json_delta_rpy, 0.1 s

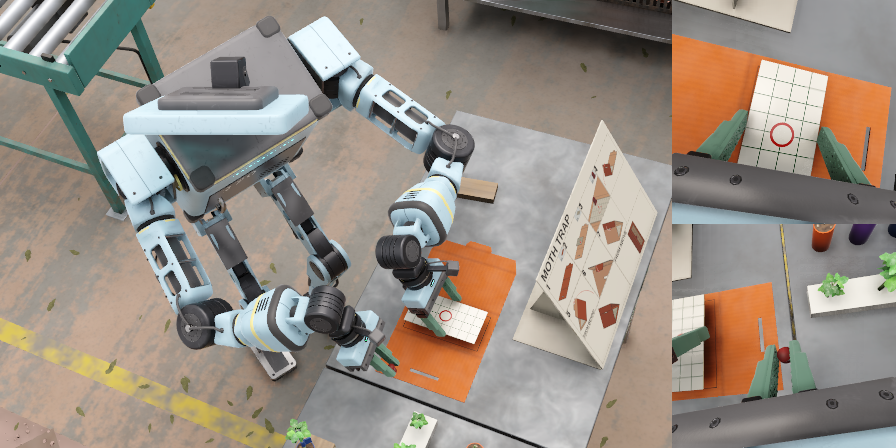R 684 -51 96, 46 31 -83, 57 -82 0, 14. L 638 129 46, 42 22 -88, 49 -87 2, 81. Base. Camera 1449 -441 1787, -54 24 -81, 57 81 -13

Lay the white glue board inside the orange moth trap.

{"right": {"grip": 0.10}, "left": {"position": {"x": 3.7, "y": -0.5, "z": -13.5}, "rotation": {"roll": -0.9, "pitch": -0.2, "yaw": -0.1}, "grip": 0.72}}
